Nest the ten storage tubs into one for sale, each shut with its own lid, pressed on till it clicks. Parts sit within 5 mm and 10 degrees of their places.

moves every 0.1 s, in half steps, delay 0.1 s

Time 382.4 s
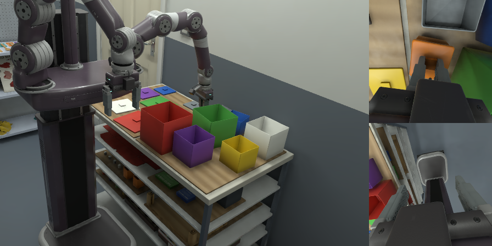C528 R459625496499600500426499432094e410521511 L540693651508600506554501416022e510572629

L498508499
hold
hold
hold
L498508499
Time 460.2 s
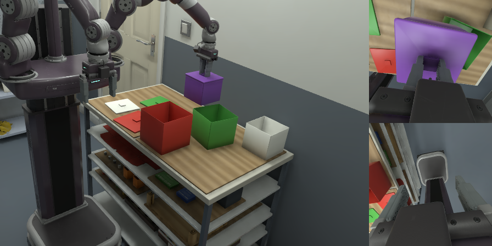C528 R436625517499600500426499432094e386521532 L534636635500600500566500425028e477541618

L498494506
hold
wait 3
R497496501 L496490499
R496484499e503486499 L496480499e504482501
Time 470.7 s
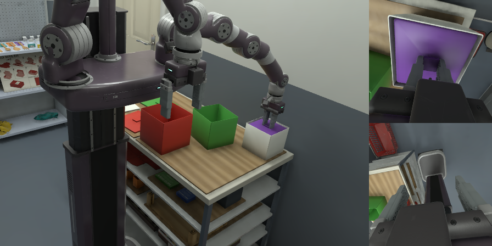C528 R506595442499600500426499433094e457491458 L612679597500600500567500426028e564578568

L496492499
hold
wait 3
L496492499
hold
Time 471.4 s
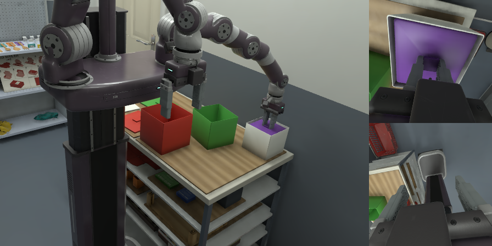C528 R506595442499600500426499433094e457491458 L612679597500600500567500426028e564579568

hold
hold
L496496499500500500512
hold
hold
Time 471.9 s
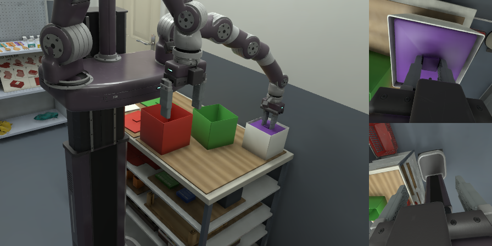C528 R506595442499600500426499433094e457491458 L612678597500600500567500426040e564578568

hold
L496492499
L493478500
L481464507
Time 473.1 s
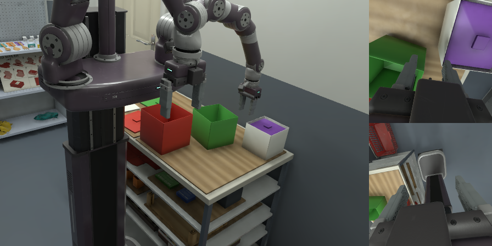C528 R506595442499600500426499433094e457491458 L584667610501600500565499424050e553556579

L431492531
L446494524501502503500
L463496516
L479498510
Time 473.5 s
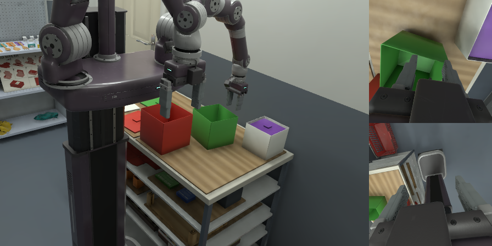C528 R506595442499600500426499433094e457491458 L570666616500600500564500423050e545552585

hold
hold
hold
hold
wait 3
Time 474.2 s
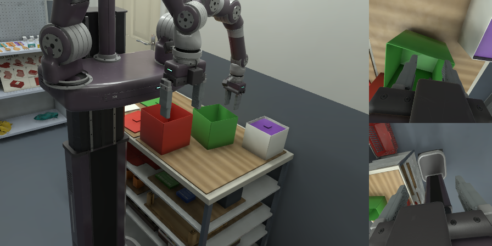C528 R506595442499600500426499433094e457491458 L569666617500600500564500423050e544551586

hold
B498499500
B492496500
L498498499 B484493500
B475489501
B467485501
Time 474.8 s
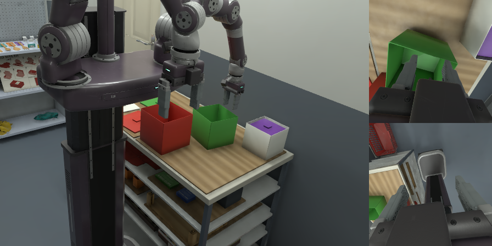C528 R504596443498600500426499433094e454491459 L566667617499600500564501423050e540551587

B459481501
B453478502
B448476502
B444474502
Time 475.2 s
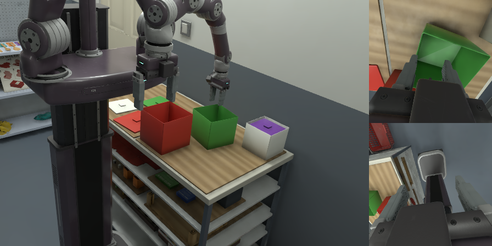C528 R486595451499600500426499433094e437491467 L548666626500600500565500424050e523551595

B440472502
B437471502
B437471502
B437471502
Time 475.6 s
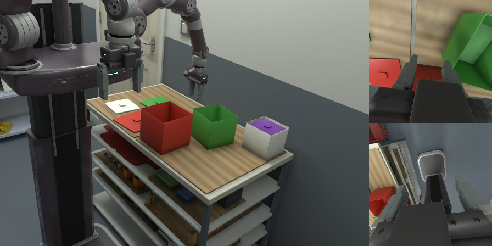C528 R457595464499600500427499432094e405491480 L518667639500600500565500424050e490551609

B439472502
B441473501
B445475501
B451477502
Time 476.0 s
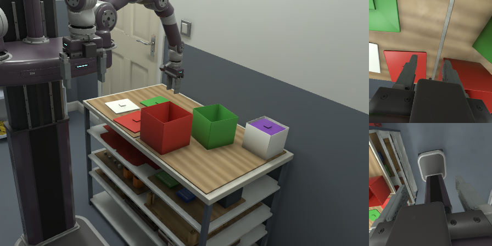C528 R433595475499600500427499432094e385491489 L494666650500600500565500424050e469552618

B457480502
B463483501
B471487501
B479491501
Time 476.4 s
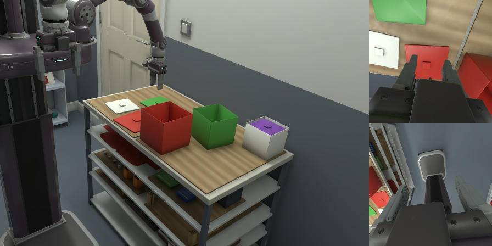C528 R414595483499600500427499432094e365491497 L473666659500600500566500425050e449552627

B487494500
hold
hold
hold
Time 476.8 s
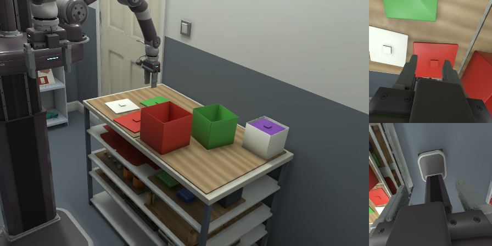C528 R408595486499600500427499431094e359491500 L467667661500600500566500425050e443552629

hold
hold
hold
L481508507
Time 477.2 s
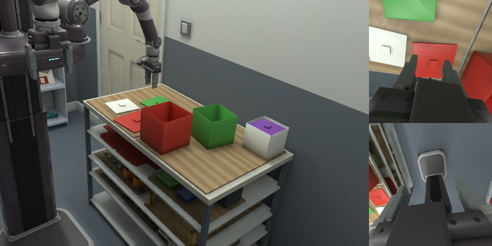C528 R409595485499600500427499431094e359491500 L468667661500600500566500425050e443552629

L467520514500502500500
L447532525
L430542532500502500500
L418550536500504500500
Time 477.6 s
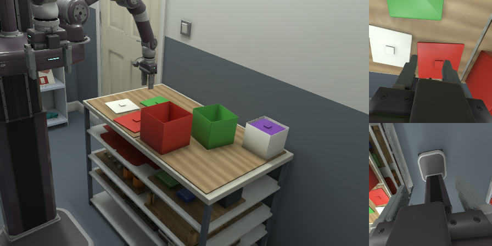C528 R408595485499600500427499431094e359491500 L461671664500600500565500424050e439555633

L411554539
L411554539502502501500
L414552538502504501500
L422548534
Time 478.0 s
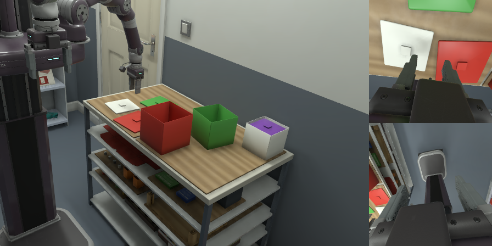C528 R408595486499600500427499431094e359491500 L443682672500600499563499423050e429565640

L435540529503502499500
L452528521
L468516515
L484508506
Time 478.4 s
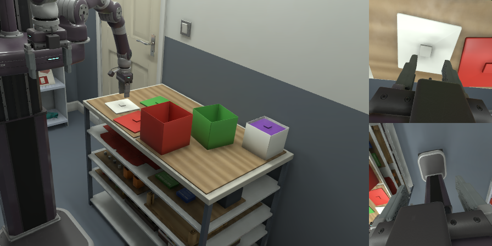C528 R408595486499600500427499432094e359491500 L429692678500600500562499421050e419574644

L494500501
hold
hold
hold
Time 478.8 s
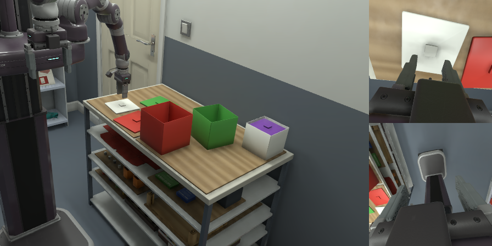C528 R408595486499600500427499431094e359491500 L427693679500600500562500421050e418576644

hold
L501498498
L502498497
hold
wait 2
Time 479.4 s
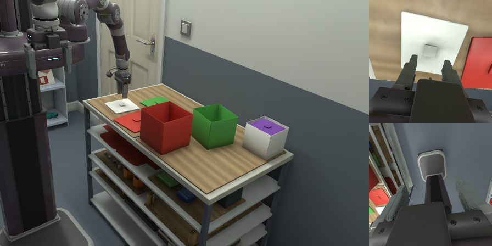C528 R408595486499600500427499431094e359491500 L427693679500600500562500422050e418576644

L498512499500502500500
L498526499
L498540499
L498548499
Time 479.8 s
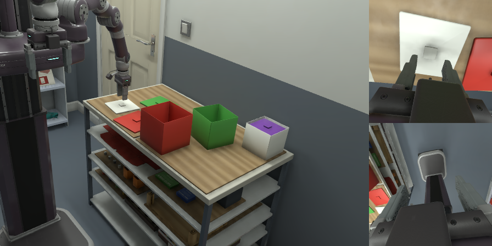C528 R408595486499600500427499431094e359491500 L427697679500600500561500421050e418579644

L498544499
L498534499
L498524499
L499516497
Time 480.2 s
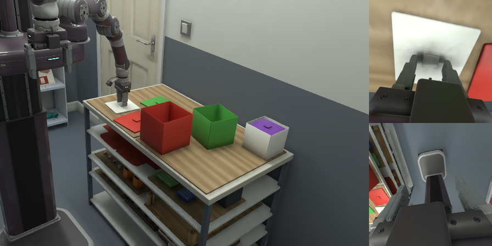C528 R408595486499600500427499431094e359491500 L427706679500600499561500421050e417590642

L501506498
hold
L500498500500500500460
L500498500500500500460
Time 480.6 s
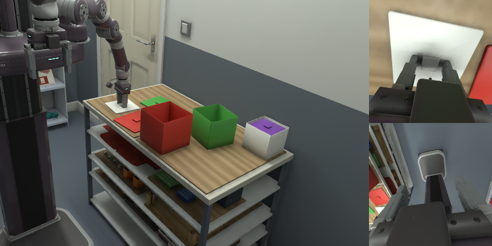C528 R408595486499600500427499431094e359491500 L427708679500600500561500421049e417593641

L499498497500500500464
L499498497
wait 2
L501482498
L505464496
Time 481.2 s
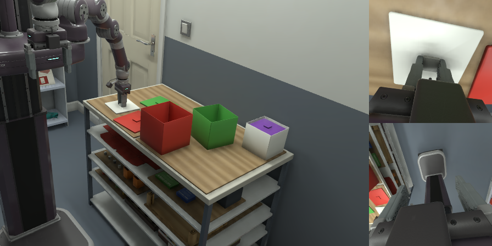C528 R408595486499600500427499431094e359491500 L427707679500600499561500421030e417591642

L517444492
L533432486
L554426481500498500500
L567428475
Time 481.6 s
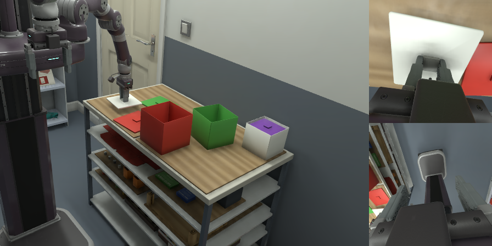C528 R408595486499600500427499431094e359491500 L431697678500600500561500421030e420581643

L576434474497496501500
L581440473
L584444472498498499500
L585444470
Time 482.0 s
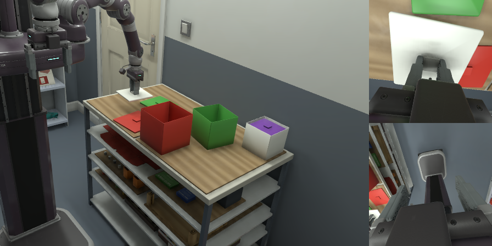C528 R408595486499600500427499431094e359491500 L447684674499600500563500423030e431567639

L585444470500496500500
L584446472
L582448471498498499500
L581448473498498499500
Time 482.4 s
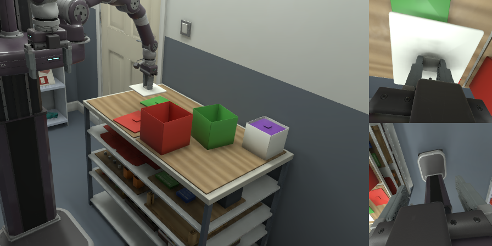C528 R408595485499600500427499431094e359491500 L465672668499600500565501424030e441559633

L572454476
L557462480498498499500
L541472486
L526480491501498498500
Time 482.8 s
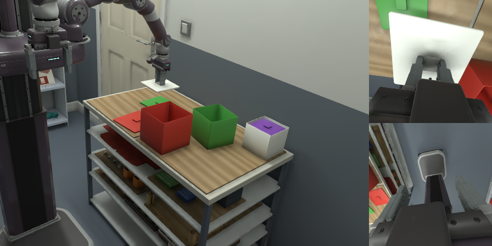C528 R408595485499600500427499431094e359491500 L480663663499600500566500425030e449555628

L511490495
hold
hold
hold
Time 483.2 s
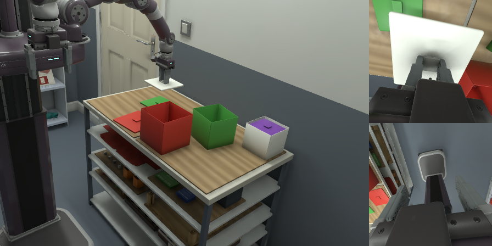C528 R408595485499600500427499431094e359491500 L484661663500600500567500425030e450554627

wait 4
B502501500
B507503500
L498498499 B515505500
B524508500
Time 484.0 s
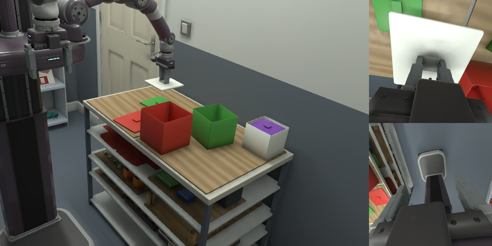C528 R409595485499600500427499432094e360491499 L485661662500600500567500425030e451554626

B532512499
B539515499
B545516499
B551518499
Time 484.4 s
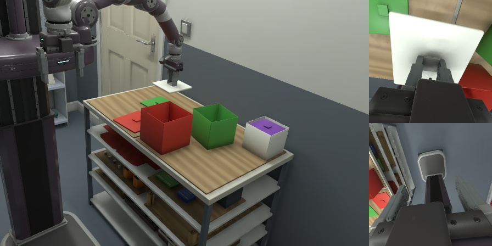C528 R421595479499600500427499432094e373491493 L498661656500600500566500425030e464554620

B556520499
B559522499
B563523499
B565524498
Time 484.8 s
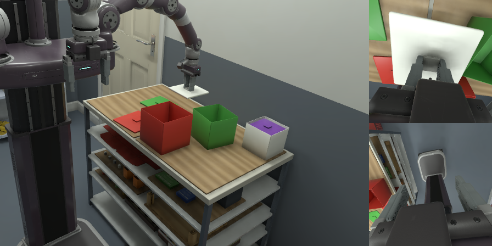C528 R443595467499600500427499432094e395491481 L520661644500600500566500425030e486554608

B566524498
B566524499
B565524499
B564523499
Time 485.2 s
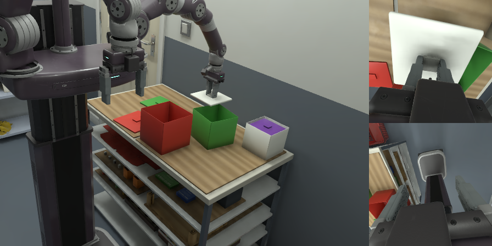C528 R474595451499600500427499432094e428491464 L551661627500600500566500425030e520554590

B561522499
B556520499
B551519498
B546517499
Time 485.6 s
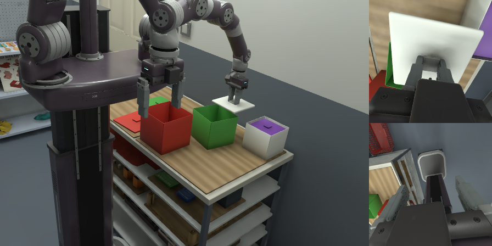C528 R496596439499600500426499432094e446491454 L573661615500600500566500425030e539554580

B539514499
B532511499
B525509499
B517506500
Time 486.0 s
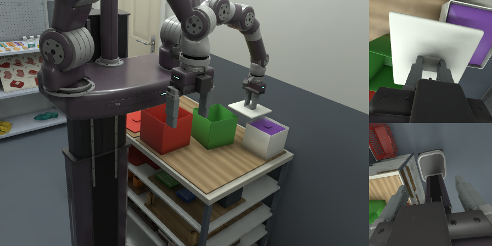C528 R513595430499600500426499433094e464491444 L592661605500600500565500424030e558554570

B508503500
hold
hold
hold
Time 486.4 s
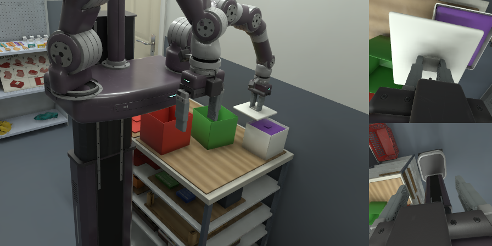C528 R516596428499600500426499433094e466491443 L595661604500600500565500424030e560554569

hold
hold
L504510491500498500500
L505522486
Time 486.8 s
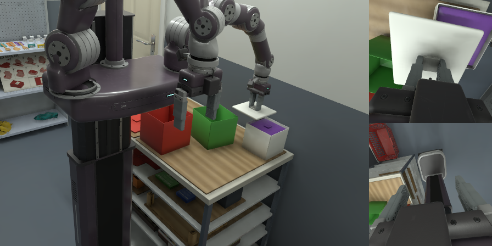C528 R515595428499600500426499433094e466491443 L594661604500600500565500424030e560555569

L503524488500498500500
L501518491
L500508493501498498500
hold
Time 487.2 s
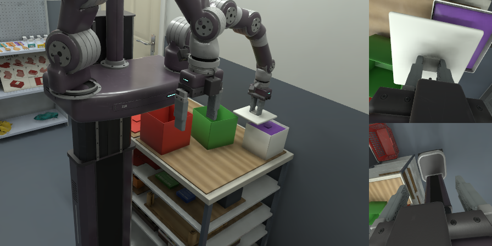C528 R515595428499600500426499433094e466491443 L595666602500600500567500425030e561558568

hold
hold
L515498496
L534498489
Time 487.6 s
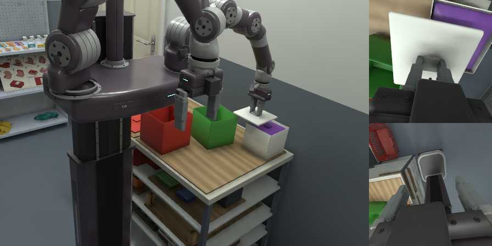C528 R515595428499600500426499433094e466491443 L596666601500600500567500426030e562558568

L551498481
L562502476500500500500
L552514480
L536526486
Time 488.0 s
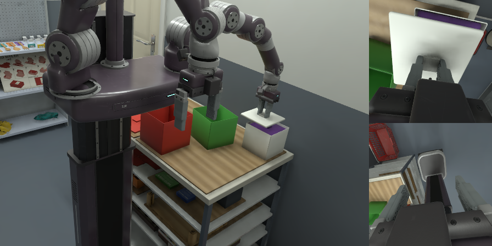C528 R515595428499600500426499433094e466491443 L606667598499600500567500426030e566563565

L517528492
L505524496
L498516499
L497512501
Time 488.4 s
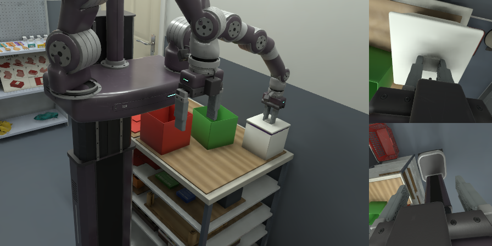C528 R516595428499600500426499433094e466491443 L611673596499600500567500426030e568572563

L497512501
L498510499
hold
hold
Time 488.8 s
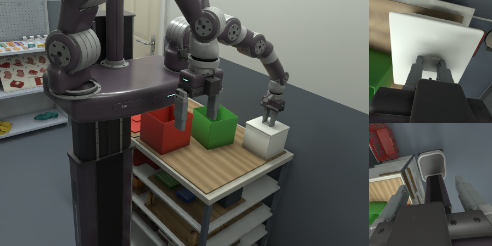C528 R515595428499600500426499433094e466491443 L611676597500600500567500426030e568576563

hold
L498506499
L498512499
L498518499
